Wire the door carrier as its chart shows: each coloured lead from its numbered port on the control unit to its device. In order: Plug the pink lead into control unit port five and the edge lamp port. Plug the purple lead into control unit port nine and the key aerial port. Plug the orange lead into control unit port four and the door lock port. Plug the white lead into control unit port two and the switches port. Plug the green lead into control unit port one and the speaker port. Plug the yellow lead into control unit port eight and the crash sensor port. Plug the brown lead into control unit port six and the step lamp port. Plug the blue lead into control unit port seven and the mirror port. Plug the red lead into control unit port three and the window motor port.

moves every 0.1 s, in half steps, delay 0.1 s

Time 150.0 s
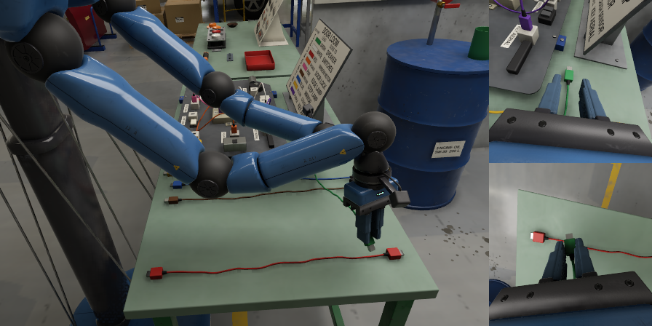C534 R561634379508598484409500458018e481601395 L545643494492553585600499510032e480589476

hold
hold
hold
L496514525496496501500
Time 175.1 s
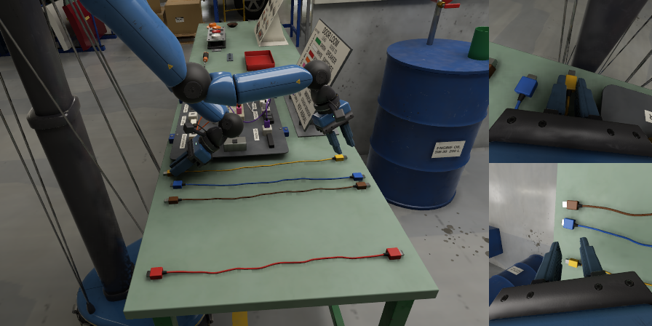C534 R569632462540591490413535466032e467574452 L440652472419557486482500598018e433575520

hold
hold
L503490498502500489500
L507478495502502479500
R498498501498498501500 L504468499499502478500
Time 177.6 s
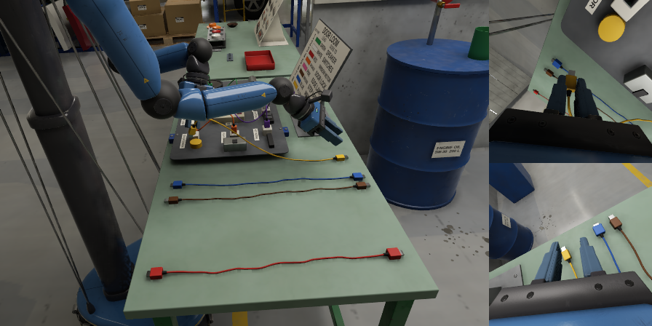C534 R567631475577564498483517403032e447583451 L457624488487585449588534533018e394588549

R476544525482470486500 L513512525489530461500
R472544527482470486500 L513512525491528460500
R472540527484472487500 L512510524492526461500
R481524518490482493500 L508504514497516475500
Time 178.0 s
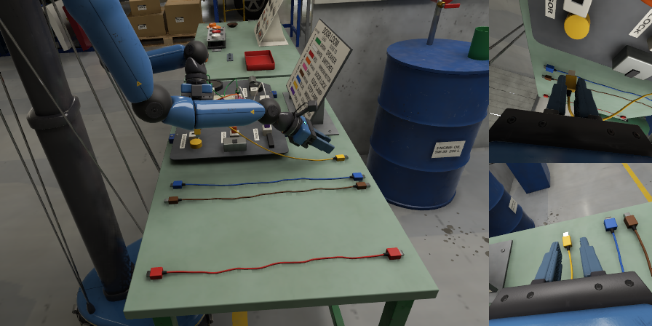C534 R562641480582556508507503400032e441585450 L460627493499583444599507509018e386587551

R493508505
hold
hold
hold
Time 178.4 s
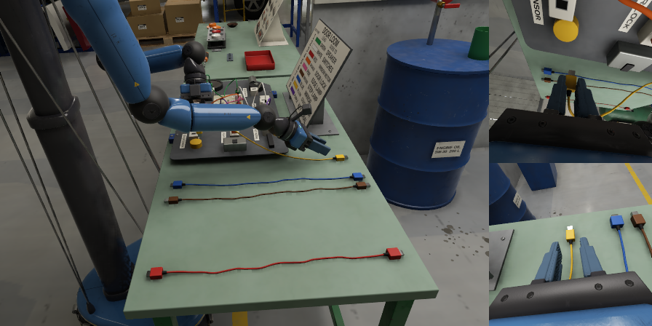C534 R560643482583554511512500401032e440585450 L461627494503582443600500505018e383587552

hold
L498500501
hold
L498500501
hold
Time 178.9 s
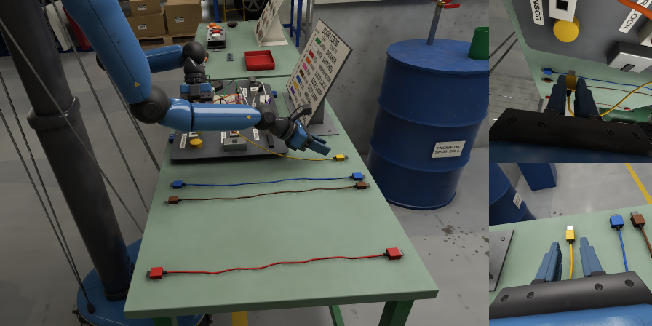C534 R560643482583554511512500401032e440585450 L461627495503582443600500505018e383587552

hold
R529514506500504503500
R556528509499508506500
R554530511499508506500
R539530507498506504500 L501500502498502501500
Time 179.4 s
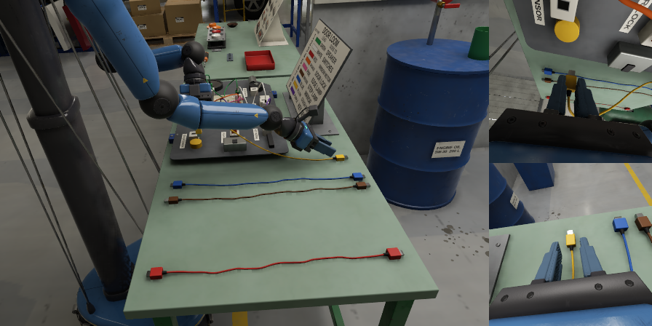C534 R568647483582556507509500400032e452581455 L460627495503582443600500505018e383587552

R520526503 L500500500
R506522501
R497512500
R497502500
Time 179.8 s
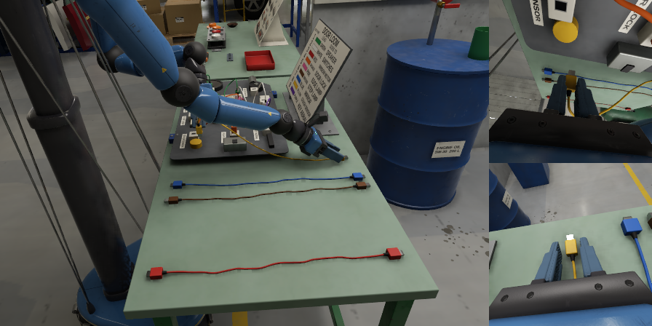C534 R572652484582557505507499400032e459578457 L461628495502582443600501504018e384587552

hold
R500500500500500500468
hold
hold
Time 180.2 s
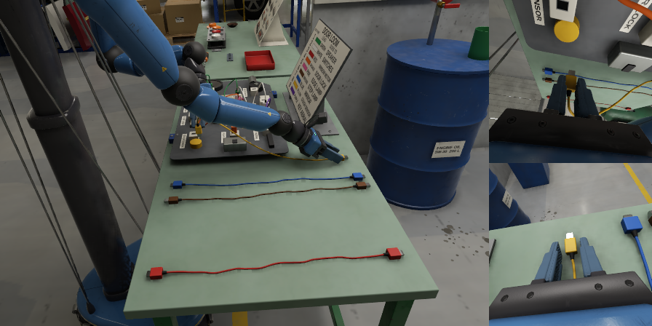C534 R571652484582557505507500400032e459578457 L461628495502582443600500504018e383587552

R500500500
hold
hold
hold
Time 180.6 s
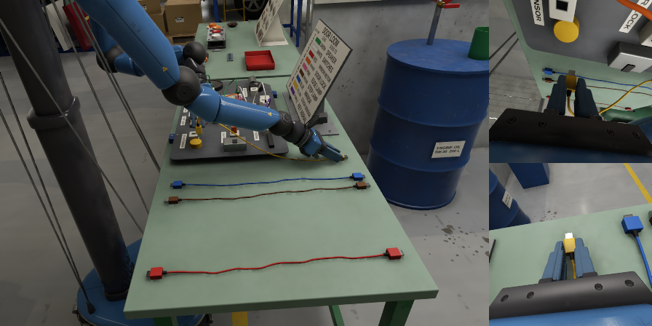C534 R572653484582557505507500400018e459578457 L461628495502582443600500504018e383587552

hold
R482480498500502497500
R463462497502504496500 L504498502502500499500
R459450497506508498500 L513494505503500498500
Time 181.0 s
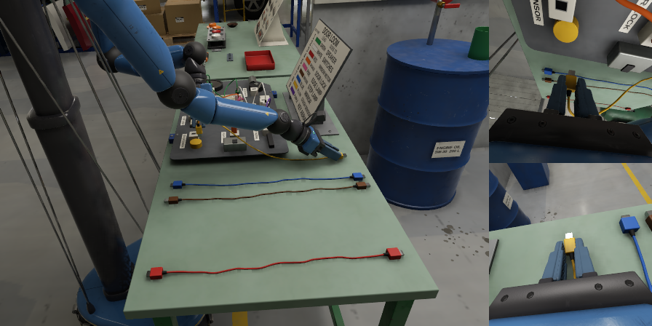C534 R568649483582556504505500400018e452581455 L461628495502582443600500504018e384587552

R467442502510512500500 L523488508505500494500
R476440507517520503500 L540482515509500491500
R485440510523528508500 L555478525513502491500
R490438517528532512500 L564472531516502491500
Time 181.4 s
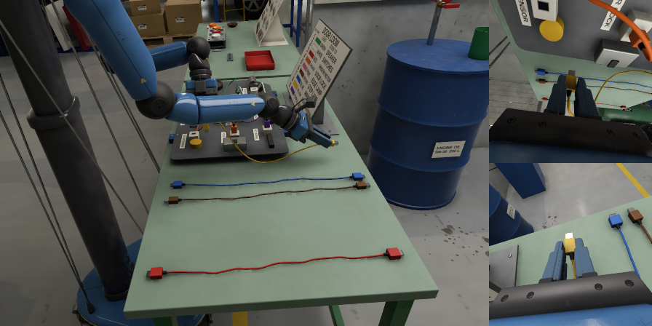C534 R562637484582557500493510401018e444584453 L467625497506585447600495504018e387588550

R488436521531534512500 L569468535517500490500
R480436524532534514500 L568462537516498488500
R471434528533534516500 L568458540516498488500
R460434533533532518500 L566454544517496490500
